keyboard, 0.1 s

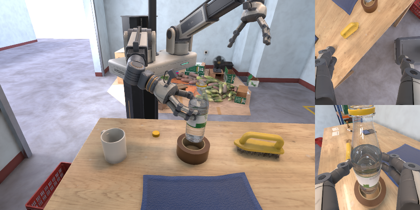R 125 279 481, 84 33 -44, -47 1 -88, 52, tips 0 -36 145, 12 32 146, -12 33 146. L 366 117 743, -17 91 -39, -59 23 78, 126, tips 0 75 145, 12 -74 147, -12 -74 147. Camera 462, 0 48 88, 100 0 0

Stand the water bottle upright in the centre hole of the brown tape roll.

R> f8 s1 x15
